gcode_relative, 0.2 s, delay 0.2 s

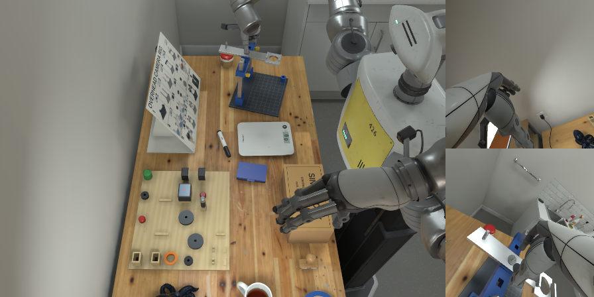R 282 -653 244, -2 1 -100, -37 -93 0, 19, tips 16 27 123, 17 76 124, 7 47 80, -11 44 71. L 384 287 659, 49 3 -87, -87 -1 -49, 104, tips 9 10 133, 25 -112 135, 6 -113 135, -11 -113 131. Base. Camera 571 541 1229, -9 -58 -81, -99 16 0

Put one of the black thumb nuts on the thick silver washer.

T1 G91 G1 X-0.7 Y0.5 Z8.1 A0.0 B0.0 C0.0 S18.8
T2 G91 G1 X-0.3 Y-0.2 Z0.1
